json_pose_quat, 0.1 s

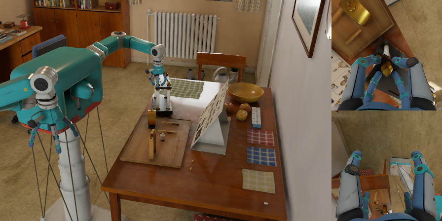R 360 -483 1209, -1 0 -100, -76 65 1, 126, tips 0 -73 123, 72 0 123, 0 72 123, -72 0 123. L 276 560 964, -1 0 -100, -93 -36 1, 37, tips 0 25 123, 25 0 123, 0 -25 123, -25 0 123. Base. Camera 1064 -1227 1847, -33 81 -48, 92 39 2
{"right": {"position": [0.360, -0.483, 1.209], "rotation": [0.003, 0.420, -0.908, -0.002], "gripper": 0.126, "thumb": [0.000, -0.073, 0.123], "index": [0.072, 0.000, 0.123], "middle": [0.000, 0.072, 0.123], "ring": [-0.072, 0.000, 0.123]}, "left": {"position": [0.276, 0.560, 0.964], "rotation": [0.001, 0.825, -0.565, -0.004], "gripper": 0.037, "thumb": [0.000, 0.025, 0.123], "index": [0.025, 0.000, 0.123], "middle": [0.000, -0.025, 0.123], "ring": [-0.025, 0.000, 0.123]}, "base": [0.000, 0.000, 0.000]}

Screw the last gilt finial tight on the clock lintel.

{"left": {"position": [0.276, 0.560, 0.967], "rotation": [0.002, 0.938, -0.347, -0.003], "gripper": 0.038, "thumb": [0.000, 0.025, 0.124], "index": [0.026, 0.000, 0.123], "middle": [0.000, -0.025, 0.122], "ring": [-0.026, 0.000, 0.123]}}
